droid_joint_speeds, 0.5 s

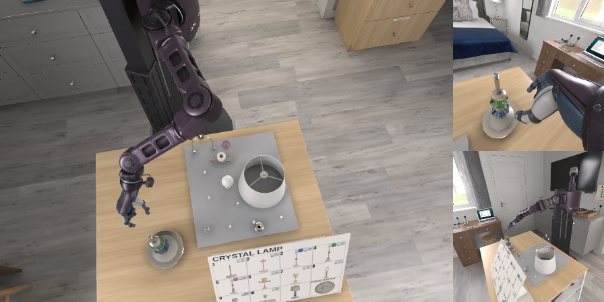R joints 92 42 113 101 -35 -49 -43, 142 -688 225, 42 -24 -87, -50 -86 0, 28, tips 12 11 104, 12 67 105, 5 36 62, -8 34 55, -18 32 49. Torso joints 723. Base. Camera 499 -845 1248, -14 40 -91, 96 27 -3

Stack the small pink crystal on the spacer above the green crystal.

[0.06, -0.06, -0.14, 0.35, 0.01, -0.28, -0.10, 0.65, 0.000, 0.000, 0.000, 0.000, 0.000, 0.000, 0.000, 0.000, 0.000, 0.000, 0.000, 0.000, 0.000, 0.000, 0.000, 0.000, 0.000, 0.000, 0.000]
